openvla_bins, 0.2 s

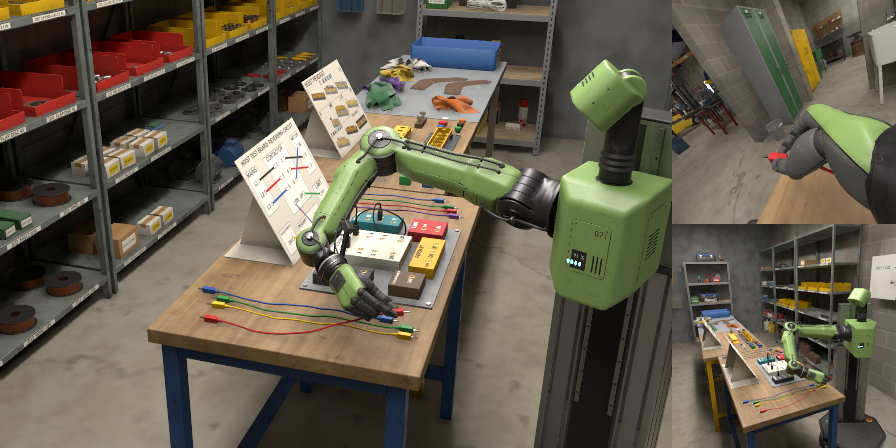R 111 174 1556, 85 53 6, -13 32 -94, 1, tips 18 35 125, 16 58 126, 6 45 63, -10 43 56. Base. Camera 1676, 1 -92 -40

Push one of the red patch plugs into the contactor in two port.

130 120 121 122 116 132 0 128 128 128 128 128 128 128 128 128 128 128 128 128 128 128
